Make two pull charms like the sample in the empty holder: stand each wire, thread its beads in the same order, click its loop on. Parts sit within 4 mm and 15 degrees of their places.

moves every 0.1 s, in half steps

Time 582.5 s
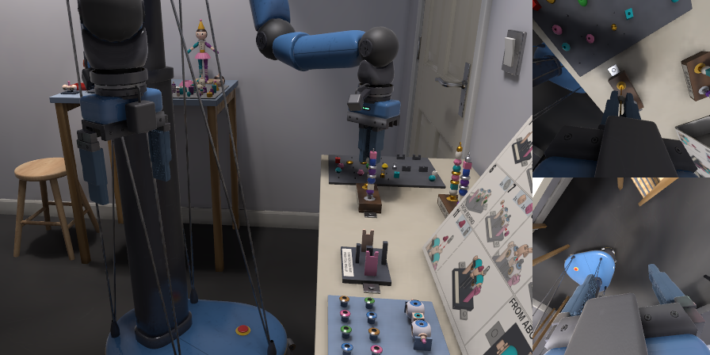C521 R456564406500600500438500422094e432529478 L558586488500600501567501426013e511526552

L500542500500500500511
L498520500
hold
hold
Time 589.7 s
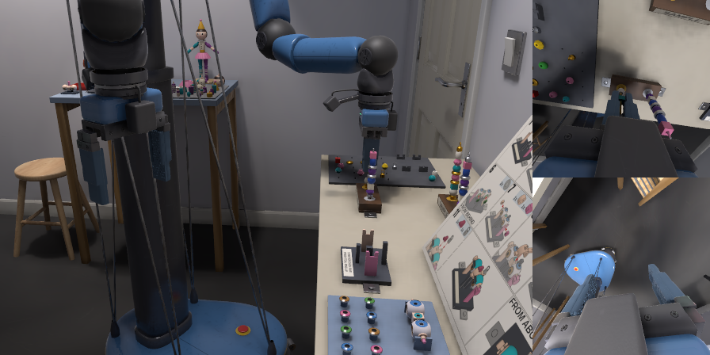C521 R456564406500600500438500422094e432529478 L558589487500600500487500401011e511526552

L498522500
hold
hold
hold
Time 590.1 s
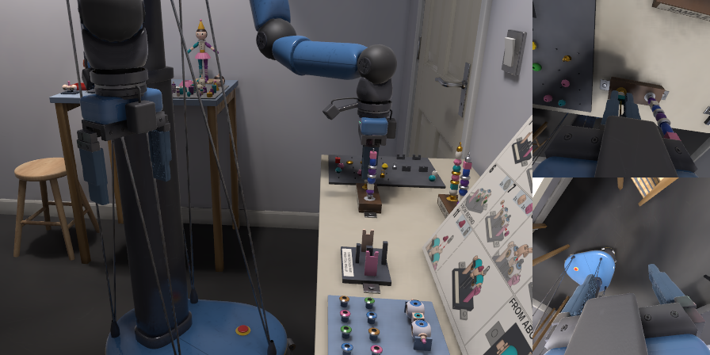C521 R456564406500600500438500422094e432529478 L557592487500600500487500401020e511526552

hold
hold
hold
L500476500
L500450500
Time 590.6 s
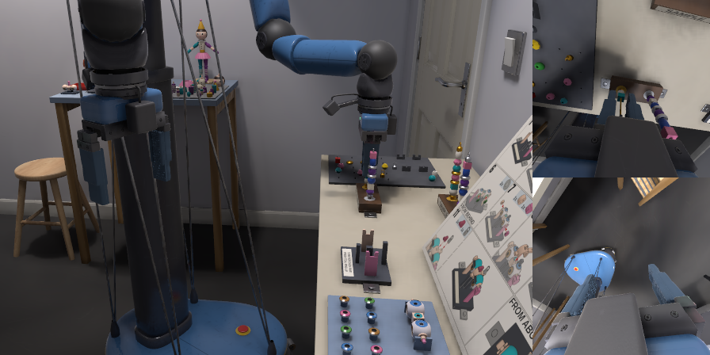C521 R456564406500600500438500422094e432529478 L558588487500600500487500401021e511526552

L500424500
L500410502500500500505
L499418508
L500438516
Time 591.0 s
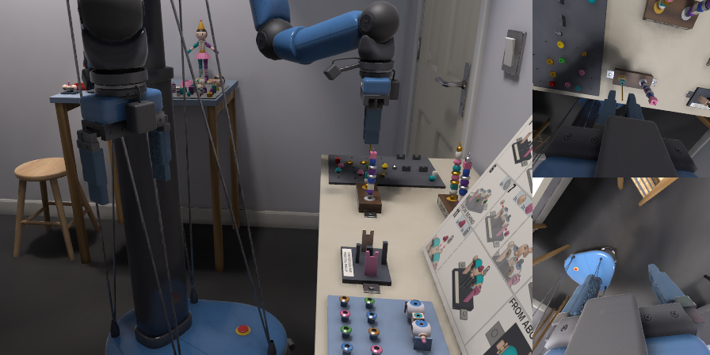C521 R456564406500600500438500422094e432529478 L557570489500600500487500401025e511526552

L499468536500498500500
L500494559
L499516581502496500500
L499530593502494500500
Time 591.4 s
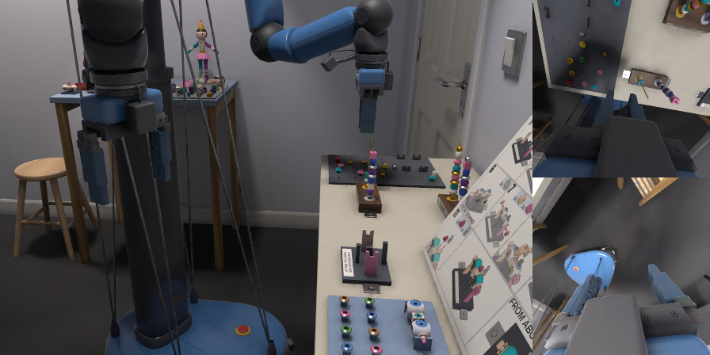C521 R456564406500600500438500421094e432529478 L557570503500600500489500401026e507528560

L499542595500496500500
L501550591500496500500
L500556587500496500500
L499558583500496500500
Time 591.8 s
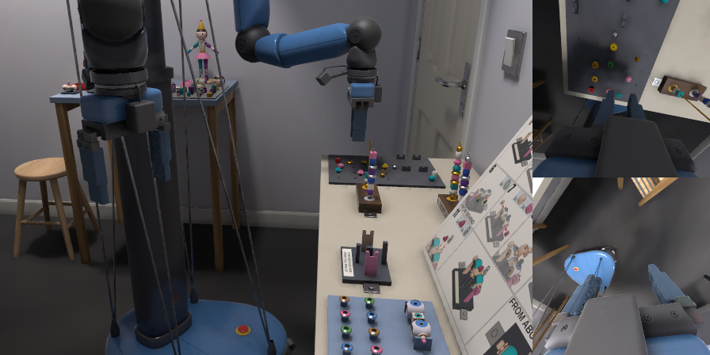C521 R456564406500600500438500422094e432529478 L557580520500600499492499400026e497530572

L499558581502496500500
L498554575502496500500
L500548555
L500540530500498498500
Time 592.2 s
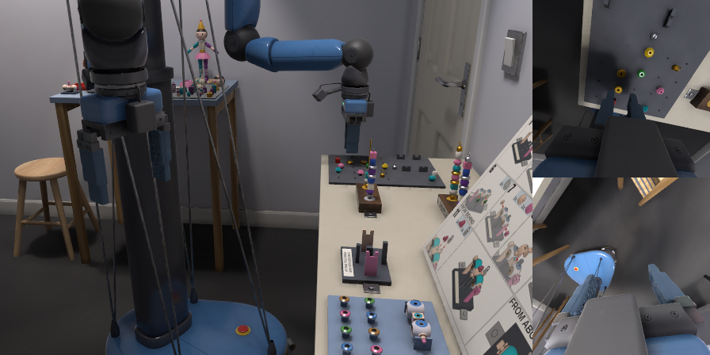C521 R456564406500600500438500422094e432529478 L557593537500600500495500400026e489530578

L500522512
L498508502
hold
hold
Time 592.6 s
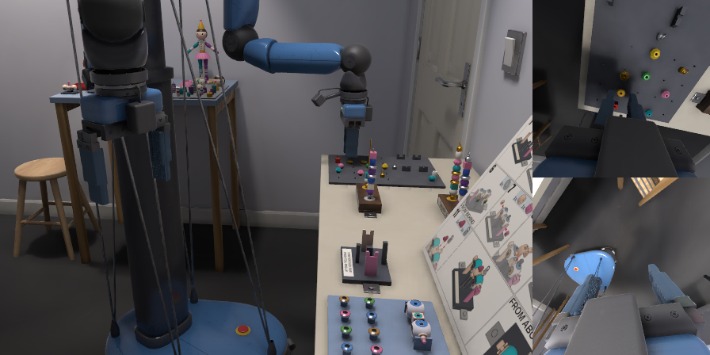C521 R456564406500600500438500422094e432529478 L557595537501600500495500400026e488530578

L500510500
L500522500
L500526500500500502500
L500522498
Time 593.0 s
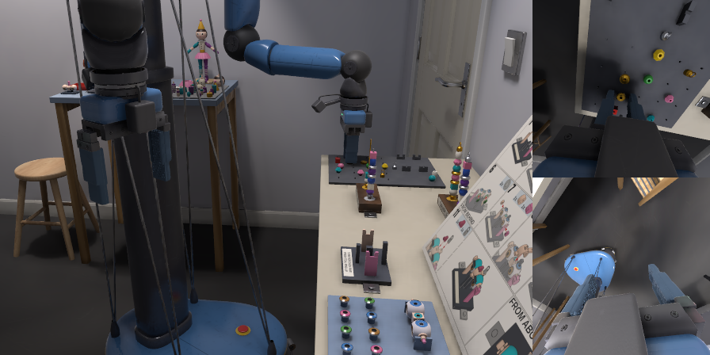C521 R456564406500600500438500422094e432529478 L557599537500600500495500400026e489530578

L500514498
L500504500
hold
L500498500500500500474
hold
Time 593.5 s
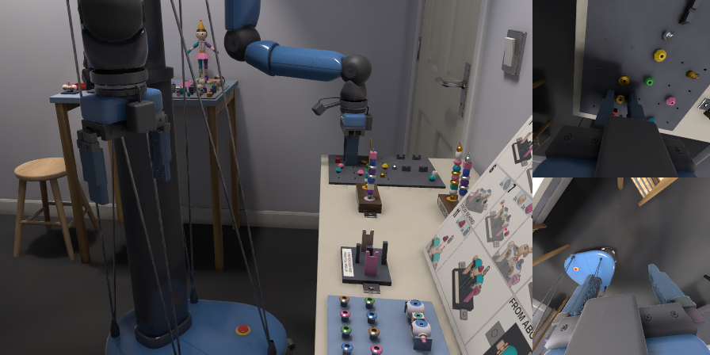C521 R456564406500600500438500422094e432529478 L557601537500600500495500400026e489530577

L500500500
hold
hold
hold
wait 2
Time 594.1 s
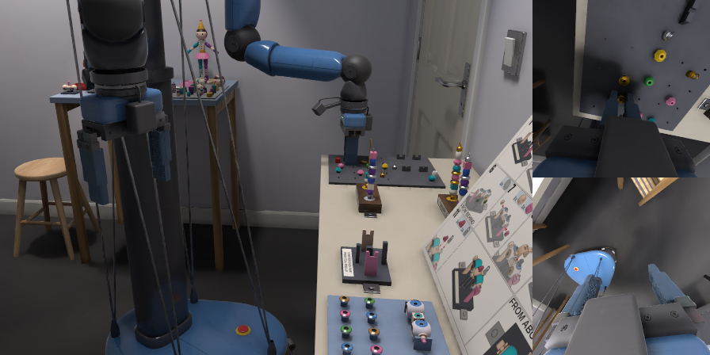C521 R456564406500600500438500422094e432529478 L557601537500600500495500400015e489530577

L500478498
L499456492
L500446472
L501444451
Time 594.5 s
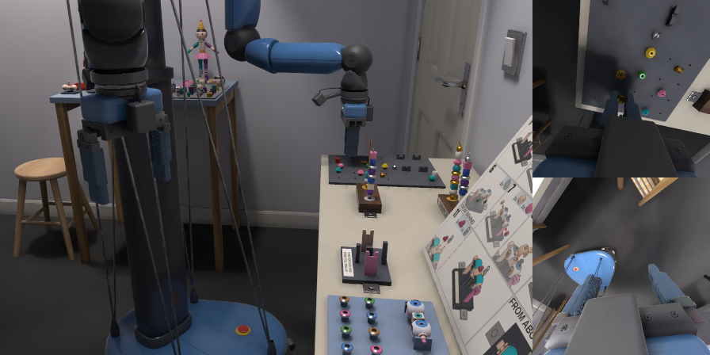C521 R456564406500600500438500422094e432529478 L557593534500600500495500400015e490530577

L501438435
L500434425
L501432421500498500500
L501432421
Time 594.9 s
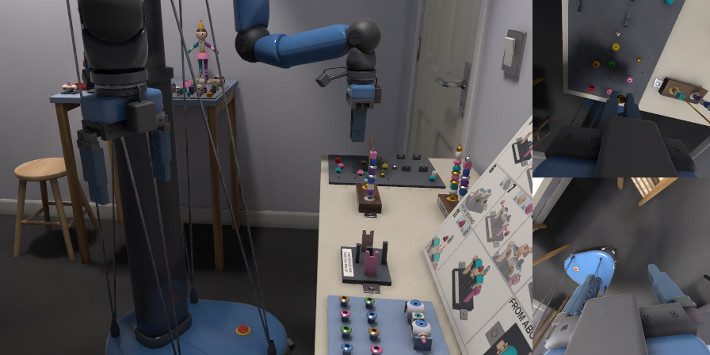C521 R456564406500600500438500422094e432529478 L557579519500600500496500400015e498530571

L501434419
L501440417
L500458411
L501474409
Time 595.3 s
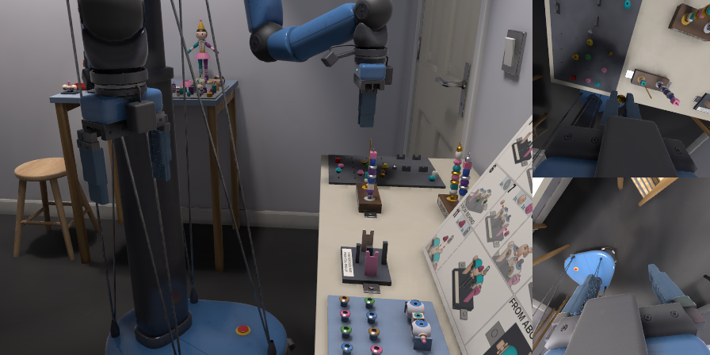C521 R456564406500600500438500422094e432529478 L557567500500600500496500400015e508528559

L501488423
L500498445
L500500474
hold
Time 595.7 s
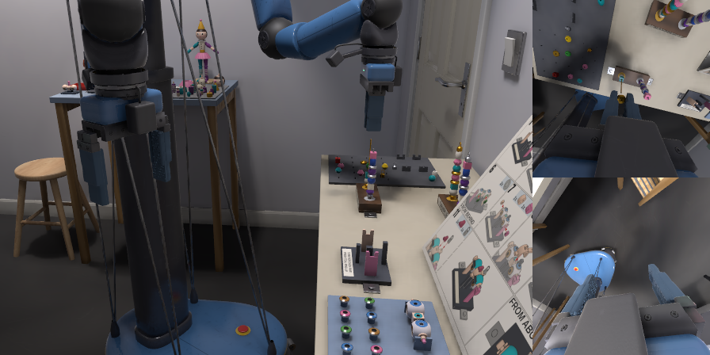C521 R456564405500600500438500422094e432529478 L558565487500600500496500400015e512525550

L498500502
hold
L500500500
hold
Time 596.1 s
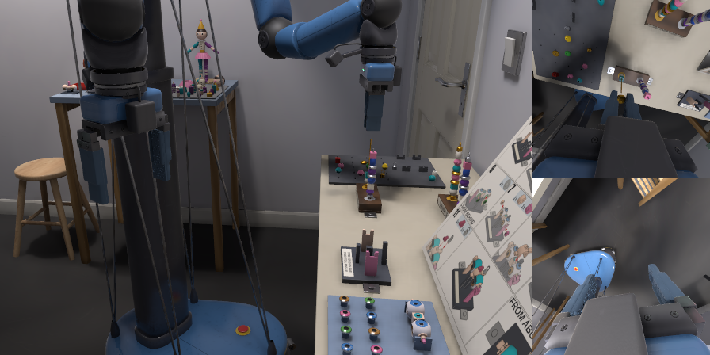C521 R456564406500600500438500422094e432529478 L557565488500600500496500400015e512525551

L500504500
L500512500
L500518500
L500518502
